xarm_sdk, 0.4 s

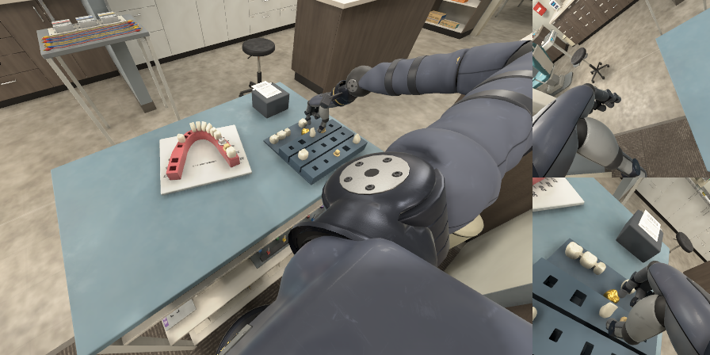R 341 -638 86, -1 0 -100, 97 -25 -1, 21, tips 15 22 124, 15 72 125, 6 44 74, -10 40 66, -21 39 59. L 460 240 311, 0 0 -100, -100 0 0, 96, tips 15 12 123, 21 -106 124, 4 -106 125, -13 -107 122, -28 -104 102. Base. Head -52 52. Camera 97 -59 564, 38 -48 -79, -78 -62 0
right.set_servo_cartesian([340.8, -638.3, 85.8, -179.7, 0.2, 75.3])
right.set_gripper_position(185)
right.move_thumb(15.3, 22.0, 124.5)
right.move_index(15.1, 72.2, 125.4)
right.move_middle(6.2, 43.6, 74.2)
right.move_ring(-9.6, 40.1, 65.6)
right.move_little(-21.5, 39.5, 59.1)
left.set_servo_cartesian([459.9, 240.0, 310.5, -180.0, 0.0, -90.0])
left.set_gripper_position(850)
left.move_thumb(15.1, 12.0, 123.1)
left.move_index(21.1, -105.7, 124.2)
left.move_middle(4.0, -106.2, 125.3)
left.move_ring(-12.5, -106.9, 121.5)
left.move_little(-28.1, -104.4, 102.2)
base.move(0.0, 0.0, 0.0)
head.move(-51.6, 51.9)

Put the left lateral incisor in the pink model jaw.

right.set_servo_cartesian([341.1, -637.1, 60.2, -179.7, 0.2, 75.3])
right.set_gripper_position(95)
right.move_thumb(15.4, 28.9, 124.5)
right.move_index(15.2, 64.2, 125.5)
right.move_middle(6.1, 43.7, 73.7)
right.move_ring(-9.6, 40.1, 65.7)
right.move_little(-21.0, 39.3, 58.2)
left.set_servo_cartesian([460.1, 239.7, 310.5, -180.0, 0.0, -90.0])
base.move(0.1, 0.0, 0.0)
